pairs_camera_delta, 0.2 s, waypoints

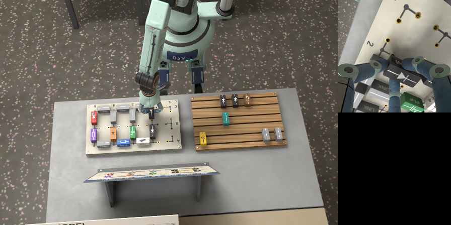R -79 -18 1845, 1 46 89, 7 89 -46, 24, tips 0 -20 146, 18 10 146, -17 10 146. Base. Camera 2478, -1 -46 -89

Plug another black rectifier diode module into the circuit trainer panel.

position x=-1 y=+4 z=+7 rotation rx=+0.0 ry=+0.2 rz=+0.3 grip=-16 thumb thumb_x=+0 thumb_y=+13 thumb_z=-6 index index_x=-19 index_y=-9 index_z=-10 middle middle_x=+19 middle_y=-10 middle_z=-11 | base forward=+0 left=+0 turn_left=+0.0
